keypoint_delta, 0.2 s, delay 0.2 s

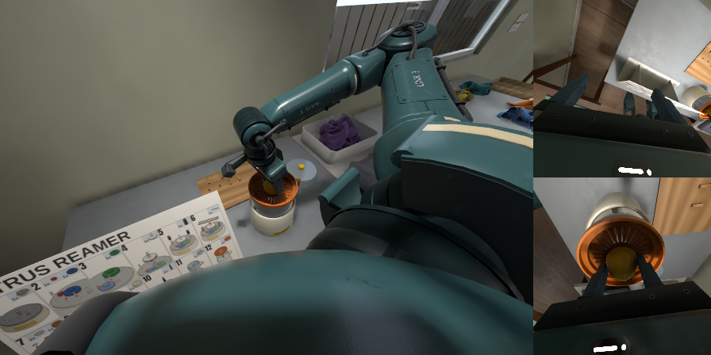R 16 388 329, 21 96 17, -62 -1 79, 52. L -552 132 65, 0 100 0, 74 0 67, 110. Base. Head -42 48. Camera 1385, 0 74 67, 100 0 0

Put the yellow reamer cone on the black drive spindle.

R499510500494499508506499492 L500500500 B500500500
